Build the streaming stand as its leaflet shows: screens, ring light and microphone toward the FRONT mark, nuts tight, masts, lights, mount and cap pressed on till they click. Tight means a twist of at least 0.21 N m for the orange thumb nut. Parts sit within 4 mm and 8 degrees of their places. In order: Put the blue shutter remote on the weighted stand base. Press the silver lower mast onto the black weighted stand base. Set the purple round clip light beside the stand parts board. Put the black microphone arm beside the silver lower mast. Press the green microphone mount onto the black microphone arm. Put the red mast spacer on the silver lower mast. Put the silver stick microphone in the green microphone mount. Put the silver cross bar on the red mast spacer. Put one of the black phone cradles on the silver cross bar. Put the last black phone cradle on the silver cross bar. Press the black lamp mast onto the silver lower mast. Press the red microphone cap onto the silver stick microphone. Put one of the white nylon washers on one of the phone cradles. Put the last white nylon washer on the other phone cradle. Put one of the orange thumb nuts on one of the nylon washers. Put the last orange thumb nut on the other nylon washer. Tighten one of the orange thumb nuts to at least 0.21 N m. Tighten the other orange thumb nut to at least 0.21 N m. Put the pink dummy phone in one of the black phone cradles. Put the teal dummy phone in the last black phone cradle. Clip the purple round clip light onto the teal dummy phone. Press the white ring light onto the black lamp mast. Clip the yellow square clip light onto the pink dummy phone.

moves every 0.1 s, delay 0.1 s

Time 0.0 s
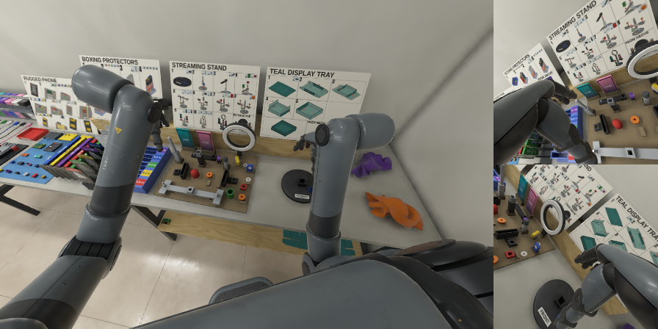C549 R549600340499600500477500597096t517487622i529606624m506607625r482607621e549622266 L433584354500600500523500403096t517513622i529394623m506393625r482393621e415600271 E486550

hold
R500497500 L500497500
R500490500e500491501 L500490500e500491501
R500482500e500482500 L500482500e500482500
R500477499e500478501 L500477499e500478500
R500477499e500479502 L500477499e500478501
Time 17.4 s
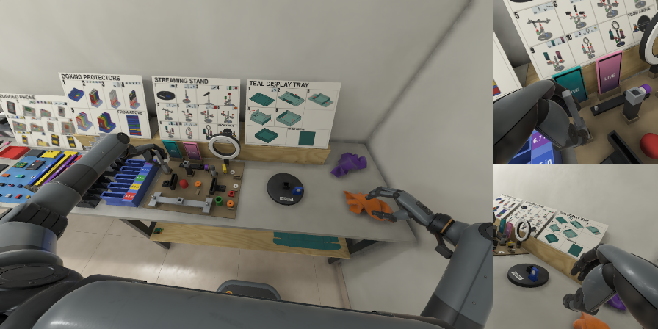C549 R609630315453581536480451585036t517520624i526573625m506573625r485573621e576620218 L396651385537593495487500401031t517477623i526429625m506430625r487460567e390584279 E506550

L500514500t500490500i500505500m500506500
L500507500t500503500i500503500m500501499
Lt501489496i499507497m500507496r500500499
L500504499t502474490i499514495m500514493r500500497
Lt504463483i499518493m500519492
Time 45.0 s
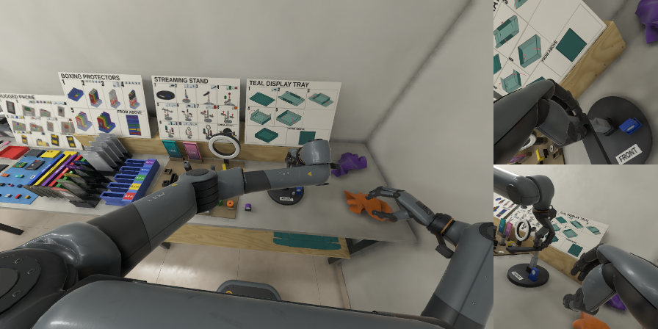C549 R609630315453581536480451585036t517520624i526573625m506573625r485573621e576620218 L549638360479598497491495401021t517473623i525436625m506436624r487458557e471586304 E506550

L500522499e502498500
L500515499e502499500
L500507499e501500500
L500503499
hold
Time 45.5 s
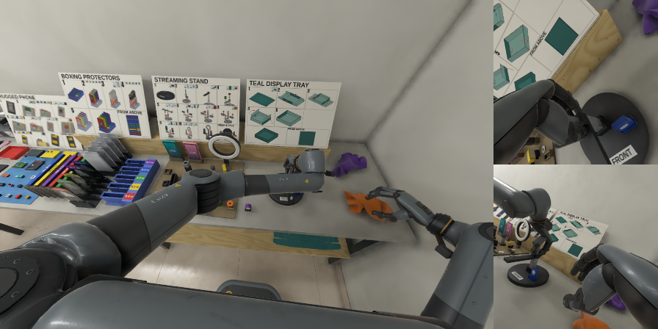C549 R609630315453581536480451585036t517520624i526573625m506573625r485573621e576620218 L549646361479598497491495401021t517473623i525436625m506436624r487458557e472586303 E506550

hold
L500500500t501491498i500505499m500504499
Lt500501500i500501500m500501500
Li500499500m500499500
L500499499t500501500i500498500m500498500
Lt500501500i500498500m500498500
L500497500t500503500i500498500m500497500
L500491500t500508500i501491500m500491500r500501504
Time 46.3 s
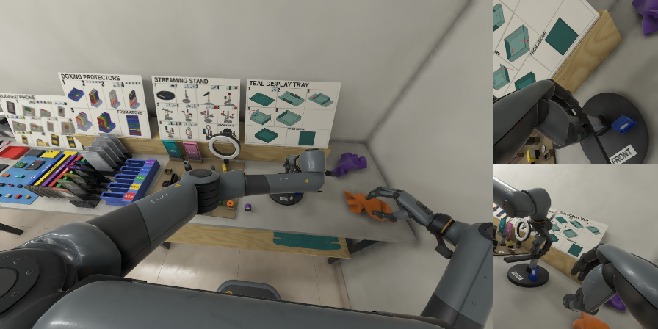C549 R609630315453581536480451585036t517520624i526573625m506573625r485573621e576620218 L549646360479598497491495401026t516475624i525433625m506433625r487458557e472586303 E506550

L500484500t500513500i501486500m500486500r500502506
L499474501t500510500r500502506
L499464501r500501505
L499453501r500500504
L495446499e492483513
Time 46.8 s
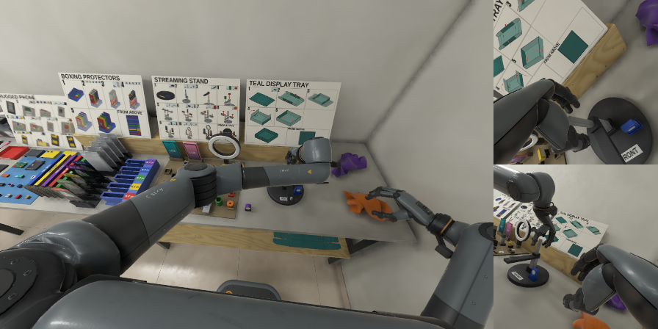C549 R609630315453581536480451585036t517520624i526573625m506573625r485573621e576620218 L549632360479598497491495401052t516488624i527419625m506419625r487460564e470584306 E506550

L480452495500502499500e473489515
L464467491501505498500r500500501e453498513
L451493488500506497500e440510504
L445517486499506496500e435520493
L445529485499507496500e433521485
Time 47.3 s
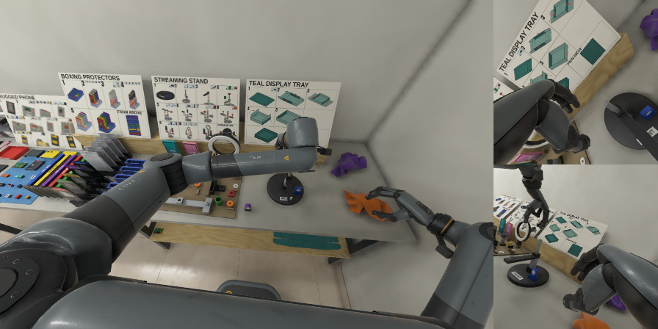C549 R609630315453581536480451585036t517520624i526573625m506573625r485573621e576620218 L532616356483599500484497401053t516488624i527419625m506419625r487460567e451581312 E506550

L446532484500507496500
L446531484500506496500
L446530484499506497500
L446530485499507497500e441498465
L446530485499507496500e443491462
